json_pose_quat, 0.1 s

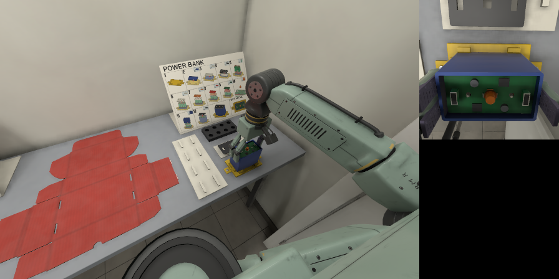R 499 -284 77, 1 0 -100, 10 -100 0, 96. Base. Head -22 46. Camera 229 -30 490, 65 -27 -72, -38 -93 0
{"arm": {"position": [0.499, -0.284, 0.077], "rotation": [0.001, 0.999, 0.049, 0.003], "gripper": 0.096}, "base": [0.000, 0.000, 0.000], "head": [-0.389, 0.799]}

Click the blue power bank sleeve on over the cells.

{"arm": {"position": [0.499, -0.284, 0.076], "rotation": [0.000, 0.999, 0.050, 0.000], "gripper": 0.086}, "head": [-0.387, 0.800]}
